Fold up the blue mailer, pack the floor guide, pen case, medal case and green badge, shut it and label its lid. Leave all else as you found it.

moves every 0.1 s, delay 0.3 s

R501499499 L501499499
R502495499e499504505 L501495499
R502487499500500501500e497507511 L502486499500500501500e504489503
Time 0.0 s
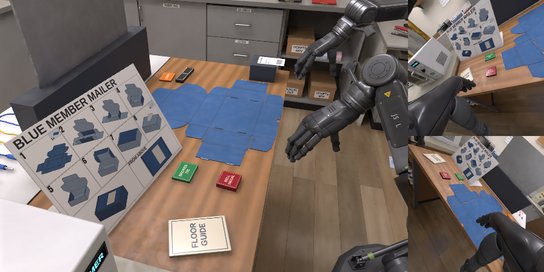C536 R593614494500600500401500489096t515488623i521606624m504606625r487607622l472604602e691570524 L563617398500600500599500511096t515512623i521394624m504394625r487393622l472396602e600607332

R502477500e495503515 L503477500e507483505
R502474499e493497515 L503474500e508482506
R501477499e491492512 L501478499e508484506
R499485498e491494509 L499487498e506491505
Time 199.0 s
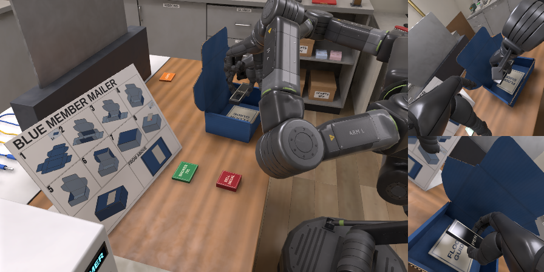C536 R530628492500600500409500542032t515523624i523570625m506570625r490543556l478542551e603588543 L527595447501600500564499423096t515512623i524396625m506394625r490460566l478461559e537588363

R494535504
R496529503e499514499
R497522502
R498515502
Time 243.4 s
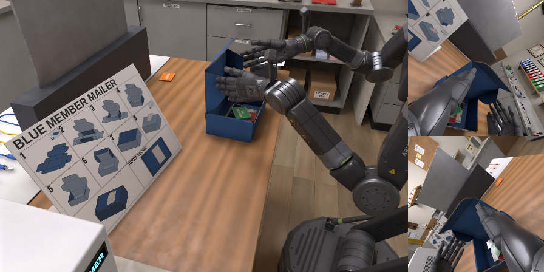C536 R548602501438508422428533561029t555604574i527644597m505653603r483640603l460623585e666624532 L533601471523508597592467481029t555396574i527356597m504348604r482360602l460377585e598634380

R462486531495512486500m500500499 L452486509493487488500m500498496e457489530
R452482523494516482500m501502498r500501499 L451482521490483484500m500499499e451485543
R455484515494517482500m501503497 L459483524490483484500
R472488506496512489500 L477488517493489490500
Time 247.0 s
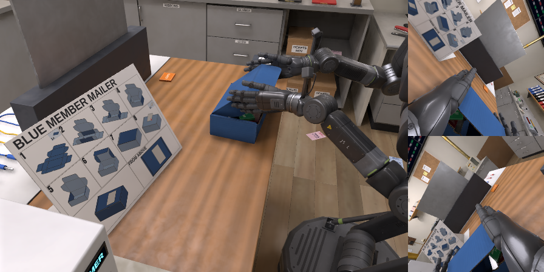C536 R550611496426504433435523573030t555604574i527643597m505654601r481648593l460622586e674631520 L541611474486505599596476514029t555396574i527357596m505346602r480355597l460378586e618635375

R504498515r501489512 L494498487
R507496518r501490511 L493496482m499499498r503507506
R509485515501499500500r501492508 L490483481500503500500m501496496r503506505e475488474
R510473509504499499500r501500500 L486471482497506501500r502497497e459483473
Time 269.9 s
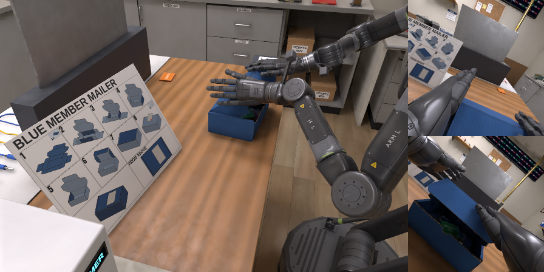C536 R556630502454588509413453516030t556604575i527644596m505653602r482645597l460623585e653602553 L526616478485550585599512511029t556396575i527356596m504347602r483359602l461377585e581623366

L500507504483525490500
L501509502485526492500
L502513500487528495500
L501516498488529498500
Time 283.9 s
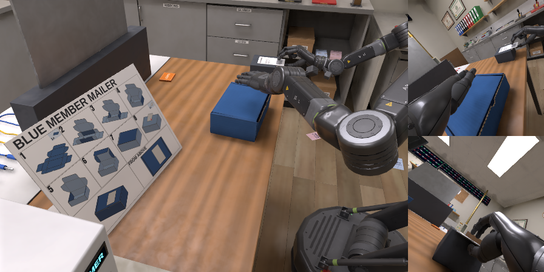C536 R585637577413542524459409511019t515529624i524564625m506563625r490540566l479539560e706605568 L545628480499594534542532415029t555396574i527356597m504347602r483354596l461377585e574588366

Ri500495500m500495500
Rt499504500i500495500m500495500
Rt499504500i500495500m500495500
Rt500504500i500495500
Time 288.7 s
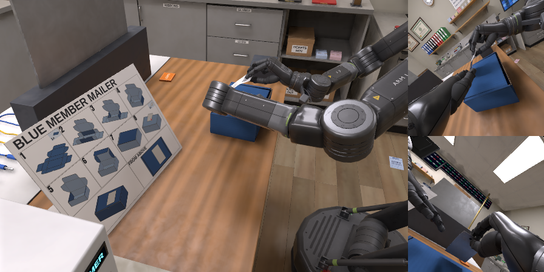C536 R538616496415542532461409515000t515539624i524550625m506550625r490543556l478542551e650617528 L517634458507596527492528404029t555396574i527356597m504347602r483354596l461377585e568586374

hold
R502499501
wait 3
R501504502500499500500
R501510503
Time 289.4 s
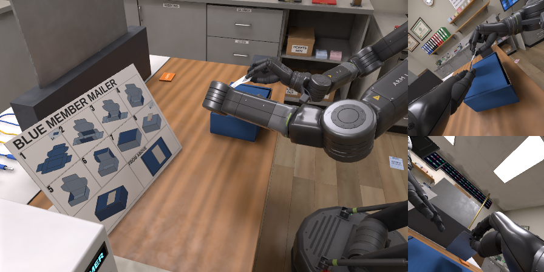C536 R538616496415542532460409515000t515539624i524550625m506550625r490543556l478542551e650617528 L517634458507596527492528404029t555396574i527356597m504347602r483354596l461377585e568586374

R504513502500499500500
R507512499 L502499502
R509510498499500498500 L507501508500500499500
R509510497498500495500 L511503515500499497500
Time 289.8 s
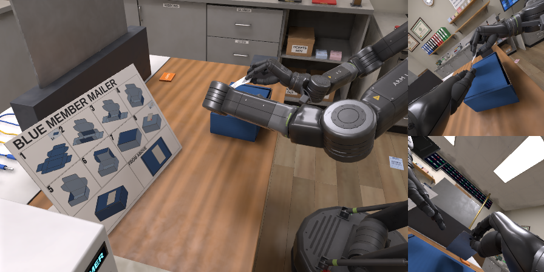C536 R538618496415542531460409514000t515539624i524550625m506550625r490543556l478542551e651618528 L517634458507596527492528404029t555396574i527356597m504347602r483354596l461377585e568586374

R508510498497500493500 L513505517500499497500
R507511498497500493500 L511504516499499498500
R506510499498500494500 L510503513499499498500
R506510499499500495500 L508502510500499498500
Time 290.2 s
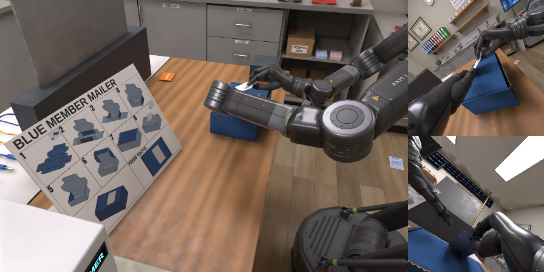C536 R540623495416545530457411515000t515539624i524550625m506550625r490543556l478542551e653620528 L519635461509596527493528404029t555396574i527356597m504347602r483354596l461377585e568587375

R504506500499500497500 L505501505
hold
L502498501
hold
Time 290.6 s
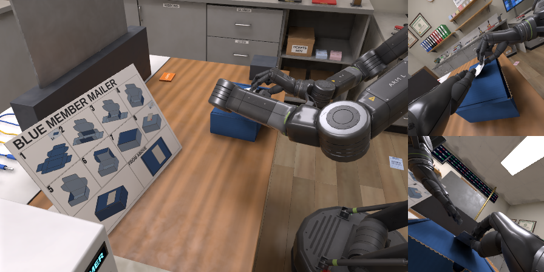C536 R542628495420553529450415518000t515539624i524550625m506550625r490543556l478542551e655621527 L522637466512596526495527404029t555396574i527356597m504347602r483354596l461377585e567589377

hold
R500498500t501506498i499498499m500497498 L506506510500500501500
R499498501t500499500i500499500m500499500 L511514520500500502500
Ri500501500m500501500 L512521521
Rt500498500i500502500m500502500 L507521513
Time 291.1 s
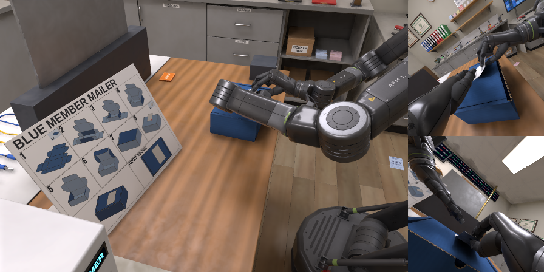C536 R543629495421554528449416518000t515539624i524550625m506550625r490543556l478542551e655621527 L523637467512596527496527404029t555396574i527356597m504347602r483354596l461377585e567589377

Rt500498500i500503500m500503500 L503521505
Rt500497500i500503500m500503500 L502519501
Rt500492500i500509500m500510500r500498503l500499503 L501515500
Rt500492500r500499503 L502515499r499501501e501503503
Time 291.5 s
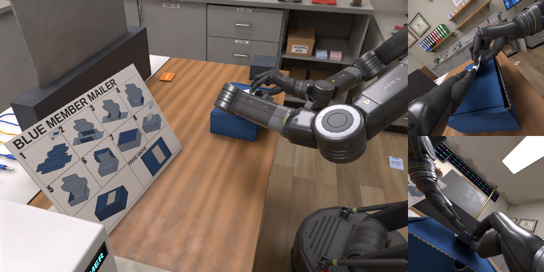C536 R542629495421554528449416519000t515538624i524551625m507551625r490543556l478542551e655621527 L526644474511596527495527404029t555396574i527356597m504347602r483354596l461377585e568593381

Rt500493499i500507500r500498506l501498506 L502513499i500503503m499502503l499501501
Rl500499503 L502511499m499502503
Rr500500504 Li499504505m499503504r498503504l499502502
Rt499500500r500500502l500500502 Li499503504m499505506r498504504
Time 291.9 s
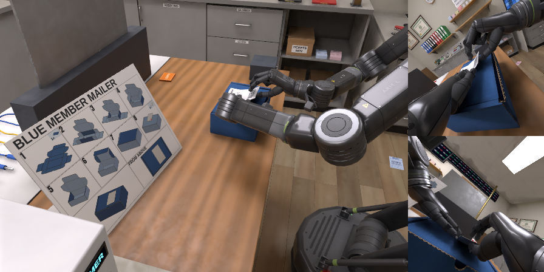C536 R542629495421554528449416518015t515529624i524559625m507560625r490542558l478541553e655621527 L526649474510595530495531405032t555396574i527354594m505344598r483351593l461376584e569596383

Rt498501500r500500502 Lm498505507l499503503
Rt498502500r500500502 Li499505506m498506507r498504504
R502499500t499503500r500500502l501500502 Lm499506508r498505505
R504500500t499503500r500499501 Li499506507m499505507r498506506l500503503
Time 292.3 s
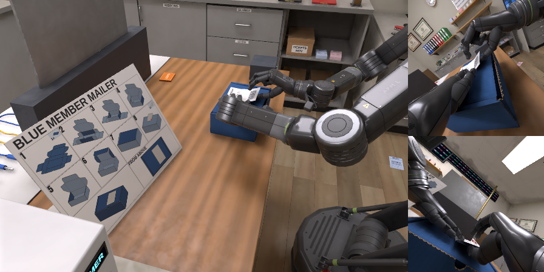C536 R542629495421554528449416518022t516525624i524562625m507562625r490541563l478540556e655621527 L526649474509594532495532405033t555396574i527354594m505343597r483351593l460375583e569597383

R506500499t499504500r500499501 Lm499506507r497505504
R508499498 Li499506507m499506507r497504503
R512498496t499503500e504502503 Lm498507507r497503502l500503503
R514500496t501500500 Lm499507508r497502500l500502502
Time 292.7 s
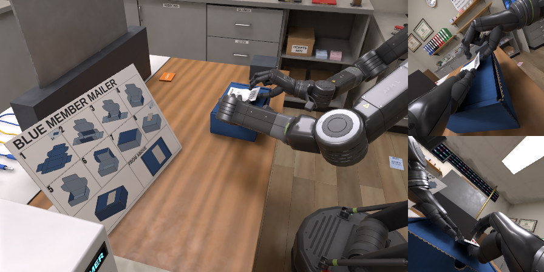C536 R543629495421554528449416518020t515527624i524562625m507562625r490541566l479539559e655621527 L526649475509594532495533406031t555396574i527355595m505344599r483353595l460377584e569597383

R516501496t501501500 Lm499506506l500502502
R518500495t501502500 Lm499507507r497501499
R522495499 L502507498i499503503m499506506r499501499
R527487509t500501500 L502500498m499508507r500502500l500501502
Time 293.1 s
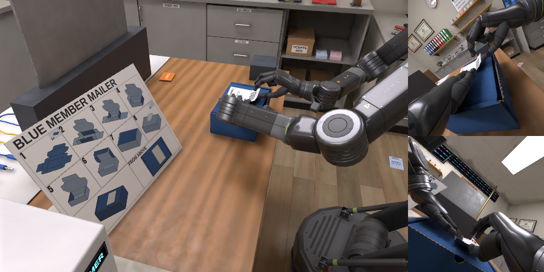C536 R547629493421554528449416518017t514530624i524562625m507562625r490540566l479540559e657622528 L526649475509594533495533406029t555396574i526358598m504345601r482353595l460378585e569597383

R527480525e521498529 L503494500493500500500m499506505r501502501
R523473543e521491540 L505490504495501502500i500502502r502502503l501501502
R516471553e520485545 L509489506497501504500m500505503r502500502l501500500
R512472555e520483542 L515491507498501506500i501498498r502501503l500499499
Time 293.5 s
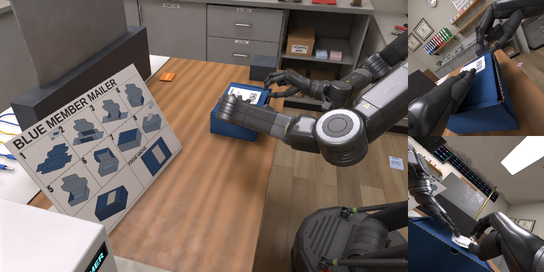C536 R556627492421554528449416518016t515532624i524562625m507562625r490540566l479540559e663624531 L526648474510594531495532405029t555396574i526358599m504345601r480354594l460378585e569596382

R509475548e517482536 L515493505499501506500i501497497m501499499r501501503l500499498
R508480539 L510497502i501497497m501496497r500502503
R506484529 L503498500m501496497r500500501l500499499
R504489523 Lr500499499
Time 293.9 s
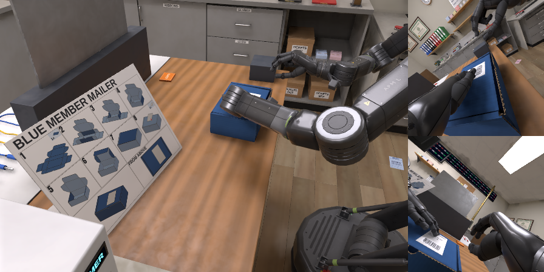C536 R563617511421555528449416518016t515531624i524562625m507562625r490540566l479540559e672620547 L529645476505596528493528404025t555396574i526360600m503352605r482356596l461378587e569594380

R503492515 Lm500499500
R502496508
hold
hold
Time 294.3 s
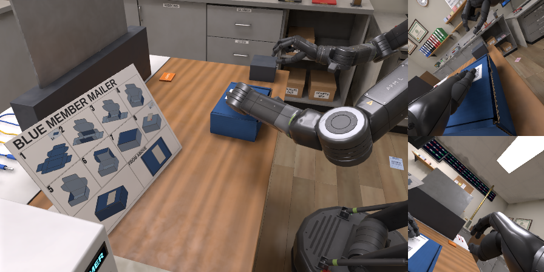C536 R565610524421555528449416518016t515531624i524562625m507562625r490540566l479540559e677614556 L531645476503596528491528404029t555396574i527357597m504347602r482356598l460377585e569593378

hold
L495500503
L489502505
L488506505
L492509503
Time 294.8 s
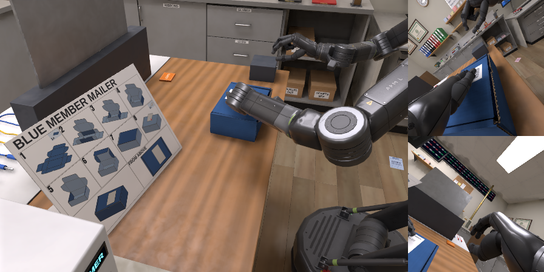C536 R566609526421554528449416518016t515531624i524562625m507562625r490540566l479540559e678613558 L531645477503596528491528404029t555396574i527357597m504347602r482356597l460377585e569593378

L497513502
L499515500
L501514500r499500500
hold
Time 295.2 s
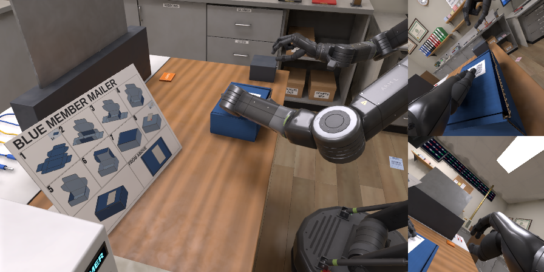C536 R566609526421554528449416518016t515531624i524562625m507562625r490540566l479540559e678614557 L527647478503596528491528404030t555396574i527357597m505346601r483355597l460377585e568595383

L502502500i499503503r499504505
L502494499l500500499
L506489498i499503504m499505506r500504506l500501500
L510487496i500502502m499505506
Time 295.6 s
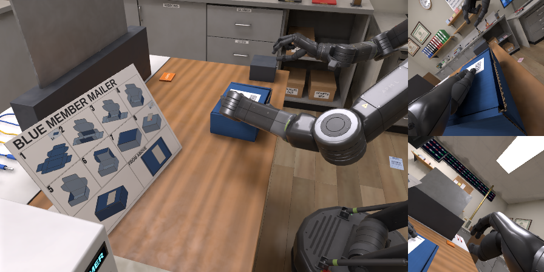C536 R566609526421554528449416518016t515531624i524562625m507562625r490540566l479540559e678614557 L526650479502595531491531405033t555396574i527354594m505343597r483352593l460377585e569597384

L517490495i500500501m500504505
L520495493i500500499m500500501r500500499
L519503494m501498498r500498497e504495487
L513507496r500498498
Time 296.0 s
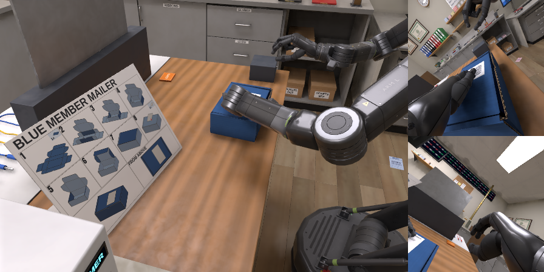C536 R566609526421554528449416519016t515531624i524562625m507562625r490540566l479540559e678614557 L529646478503596528491528405028t555396574i526358598m504348604r482356599l460378585e569595381

L507513499i500501500m500498497r500499499
L503516500i501497496m500499498
L502516500m501499499
L502512500i501502502m501500500
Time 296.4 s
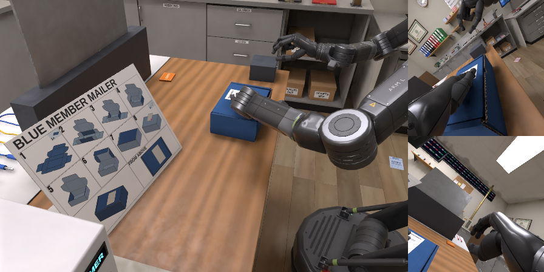C536 R566609526421554528449416518016t515531624i524562625m507562625r490540566l479540559e678613557 L535647475502596528491528404028t555396574i526359600m504347603r482354597l460378585e570593376

L502503500i501500499m501501501
L503494500i501503503m501502501
L506489499i501503502m501502502r500503503
L511488497i502499497m501501500
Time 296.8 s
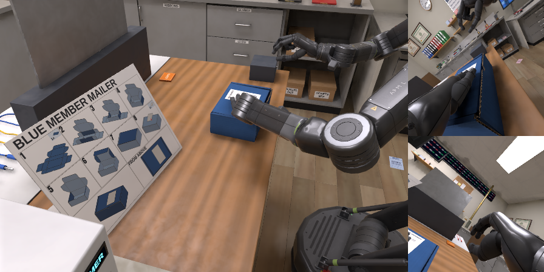C536 R566609526421554528449416518016t515531624i524562625m507562625r490540566l479540559e678613557 L535649475502595532492532405031t555396574i526356596m504344599r482353595l460378585e572596376

L516491494i501497495m501500499r501500500
L519496493i500496495m500497495r500499499
L517502495
L512507497
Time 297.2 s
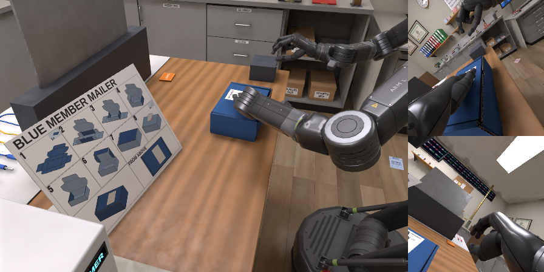C536 R566609526421554528449416519016t515531624i524562625m507562625r490540566l479540559e678614557 L537646475503596528491528405027t555396574i527359601m505349605r482356598l460378585e571593374

L507513499i500498497
L503516500m500499498
L502514500m500504504
Lm500502501
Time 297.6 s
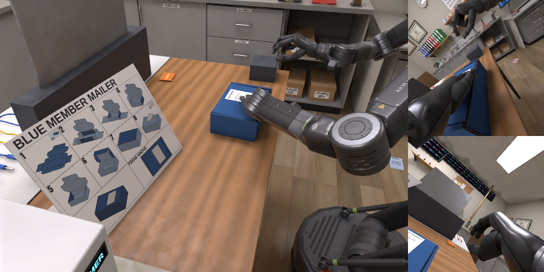C536 R566609526421554528449416518016t515531624i524562625m507562625r490540566l479540559e678613557 L543647472502596528491528404028t555396574i527359600m504347603r482355597l460378585e573591370

L502502500i500500499m501505505
L502494500i501500499m501502501r500502502
L501489500i501500498m501505504r500502502
L500486498i501500498m501501499r500500501
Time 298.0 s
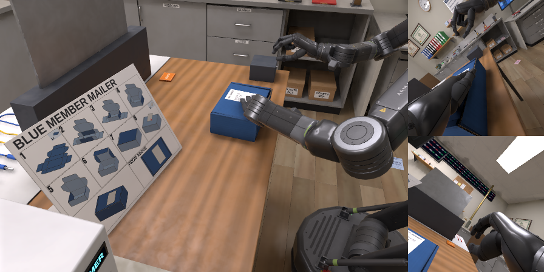C536 R566609526421554528449416518016t515531624i524562625m507562625r490540566l479540559e678613557 L543649472502595531492531405030t555396574i526356597m504345600r482354596l460378585e574594370

L498479492i500500499m501499497
L495472484i500499498e498479487
L490470472m500498498
L485471460m500500501
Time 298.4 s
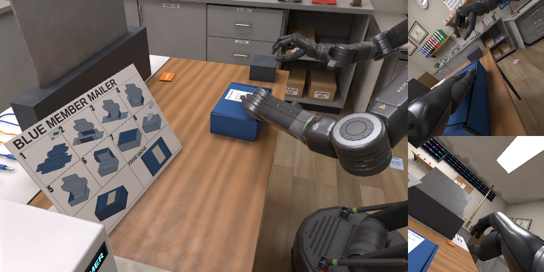C536 R566609526421554528449416518016t515531624i524562625m507562625r490540566l479540559e678614557 L543645472503596528491528405027t555396574i527358599m504349605r482355597l460378585e573591369

L482475453m500500501
L482478451
L483481455
L485483460
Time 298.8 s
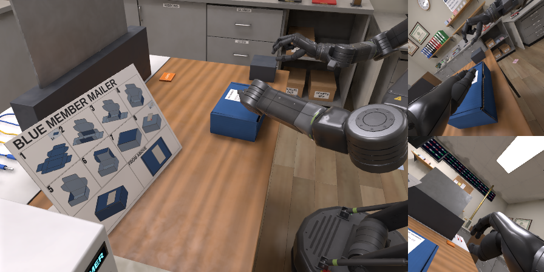C536 R566609526421554528449416518016t515531624i524562625m507562625r490540566l479540559e678613557 L538634459502596528491528404029t555396574i527357597m505347602r482355598l460378585e574582362

L487486468
L490489474
L493492481
L495494485
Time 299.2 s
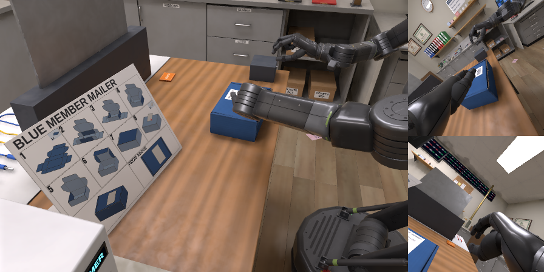C536 R566609526421554528449416518016t515531624i524562625m507562625r490540566l479540559e678613558 L531627441502596528491528404029t555396574i527357597m505347602r482355598l460378585e578572354

L498496492
hold
hold
hold
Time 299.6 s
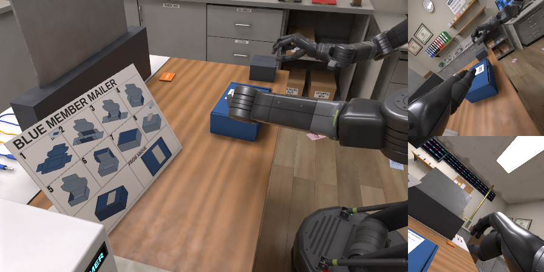C536 R566609526421554528449416518016t515531624i524562625m507562625r490540566l479540559e678613558 L528624434503596528491528404029t555396574i527357597m505347602r482355598l460378585e580568351

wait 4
Rt500494500i500506500m500506500 L500499501
Rt500489500i500512500m500512500
Rt500484500i500516500m500516500
Rt500482500i500517500m500517500
Rt500482500i500517500m500517500
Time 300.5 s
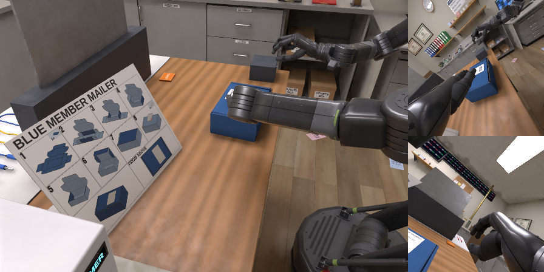C536 R566609526421554528449416518018t515530624i524563625m507563625r490540566l479540559e678613558 L528624433503596528491528404029t555396574i527357597m505347602r482355598l460378585e580567351

Rt500482500i500518500m500518500
Rt500485500i500518500m500518500
Rt500484498i500513499m500517500
Rt500489498
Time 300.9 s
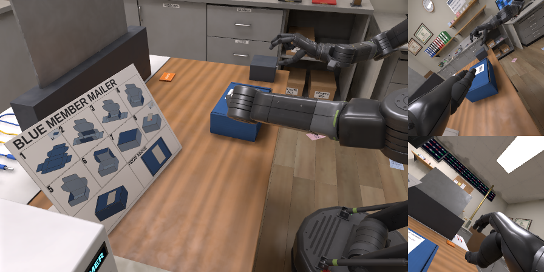C536 R566609526421554528449416518059t515510625i524584625m507584625r490540566l479540559e678613558 L527624434503596528491528404029t555396574i527357597m505347602r482355598l460378585e580568351

Ri500505499
hold
hold
hold
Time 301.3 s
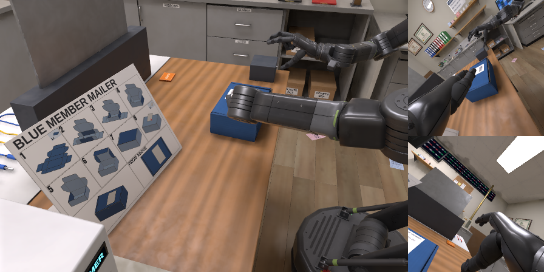C536 R566609526421554528449416518096t515491623i524602625m507605625r490540566l479540559e678613558 L527624434503596528491528404029t555396574i527357597m505347602r482355598l460378585e580568351

hold
hold
hold
hold
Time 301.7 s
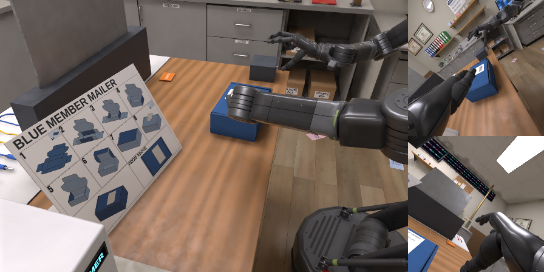C536 R566609526421554528449416518096t515488623i524606624m507606625r490540566l479540559e678613558 L527624434503596528491528404029t555396574i527357597m505347602r482355598l460378585e580568351

hold
hold
hold
hold
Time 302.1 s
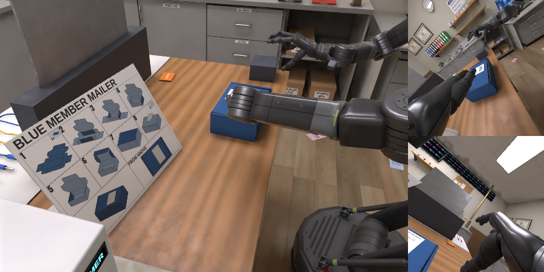C536 R566609526421554528449416518096t515488623i524606624m507606625r490540566l479540559e678613558 L527624434503596528491528404029t555396574i527357597m505347602r482355598l460378585e580568351

hold
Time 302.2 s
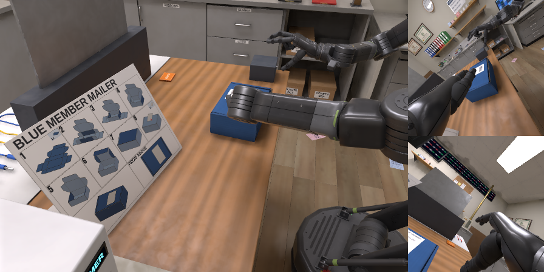C536 R566609526421554528449416518096t515488623i524606624m507606625r490540566l479540559e678613558 L527624434503596528491528404029t555396574i527357597m505347602r482355598l460378585e580568351

hold
hold
hold
hold
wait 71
done
